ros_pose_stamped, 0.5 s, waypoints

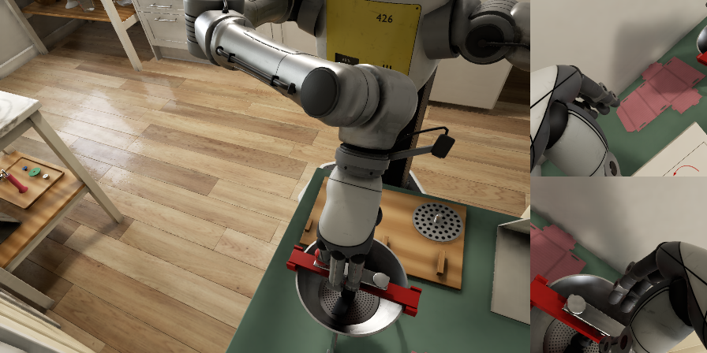R 638 217 207, 0 0 -100, 99 16 0, 37, tips 14 24 134, 26 78 136, 7 77 135, -11 44 66. L 449 504 338, 0 0 -100, -100 0 0, 104, tips 9 10 133, 25 -112 135, 6 -113 135, -11 -113 131. Base. Camera 860 300 676, -47 -46 -75, -57 81 -14
right_pose: {position: {x: 0.6376, y: 0.2172, z: 0.2071}, orientation: {x: 0.648, y: 0.761, z: 0.000, w: 0.003}}
right_gripper: {position: 0.0370}
right_thumb: {thumb_x: 0.0142, thumb_y: 0.0243, thumb_z: 0.1344}
right_index: {index_x: 0.0258, index_y: 0.0776, index_z: 0.1358}
right_middle: {middle_x: 0.0071, middle_y: 0.0773, middle_z: 0.1355}
right_ring: {ring_x: -0.0108, ring_y: 0.0443, ring_z: 0.0662}
left_pose: {position: {x: 0.4490, y: 0.5040, z: 0.3380}, orientation: {x: 0.707, y: -0.707, z: 0.000, w: 0.001}}
left_gripper: {position: 0.1037}
left_thumb: {thumb_x: 0.0088, thumb_y: 0.0099, thumb_z: 0.1331}
left_index: {index_x: 0.0249, index_y: -0.1125, index_z: 0.1348}
left_middle: {middle_x: 0.0065, middle_y: -0.1126, middle_z: 0.1353}
left_ring: {ring_x: -0.0114, ring_y: -0.1133, ring_z: 0.1313}
base: {forward: 0.0000, left: 0.0000, turn_left: 0.000}

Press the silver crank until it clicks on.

right_pose: {position: {x: 0.5852, y: 0.2088, z: 0.2770}, orientation: {x: 0.648, y: 0.761, z: 0.000, w: 0.003}}
right_gripper: {position: 0.0426}
right_thumb: {thumb_x: 0.0139, thumb_y: 0.0218, thumb_z: 0.1344}
right_index: {index_x: 0.0258, index_y: 0.0798, index_z: 0.1358}
right_middle: {middle_x: 0.0071, middle_y: 0.0797, middle_z: 0.1355}
right_ring: {ring_x: -0.0108, ring_y: 0.0434, ring_z: 0.0706}
left_pose: {position: {x: 0.4487, y: 0.5040, z: 0.3381}, orientation: {x: 0.707, y: -0.707, z: 0.000, w: 0.002}}
base: {forward: 0.0001, left: 0.0002, turn_left: 0.000}
